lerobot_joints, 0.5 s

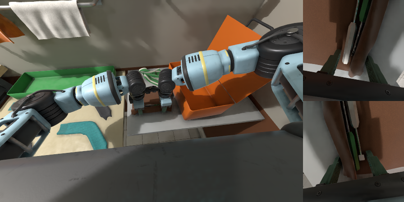R joints 121 22 -122 101 89 -60 -14, 466 -101 800, 1 -1 -100, 100 4 1, 57. L joints 93 17 -85 93 68 -89 -13, 465 28 800, 0 0 -100, -100 -3 0, 57. Torso joints 416. Base. Head -6 57. Camera 178 -7 1310, 54 -5 -84, -10 -99 0
{"right_j1.pos": 121.1, "right_j2.pos": 21.7, "right_j3.pos": -122.0, "right_j4.pos": 101.0, "right_j5.pos": 88.7, "right_j6.pos": -60.1, "right_j7.pos": -14.1, "right_grip.pos": 52, "left_j1.pos": 92.7, "left_j2.pos": 16.8, "left_j3.pos": -85.3, "left_j4.pos": 93.4, "left_j5.pos": 68.1, "left_j6.pos": -89.1, "left_j7.pos": -12.7, "left_grip.pos": 52, "t1.pos": 416.3, "forward.pos": 0.0, "left.pos": 0.0, "turn_left.pos": 0.0, "pan.pos": -5.8, "tilt.pos": 57.2}

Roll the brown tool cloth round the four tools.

{"right_j1.pos": 123.5, "right_j2.pos": 21.8, "right_j3.pos": -121.7, "right_j4.pos": 100.8, "right_j5.pos": 91.4, "right_j6.pos": -60.9, "right_j7.pos": -15.6, "right_grip.pos": 56, "left_j1.pos": 94.4, "left_j2.pos": 16.7, "left_j3.pos": -84.0, "left_j4.pos": 93.2, "left_j5.pos": 69.6, "left_j6.pos": -90.7, "left_j7.pos": -13.1, "left_grip.pos": 56, "t1.pos": 415.1, "forward.pos": 0.0, "left.pos": -0.1, "turn_left.pos": 0.0, "pan.pos": -5.8, "tilt.pos": 57.2}
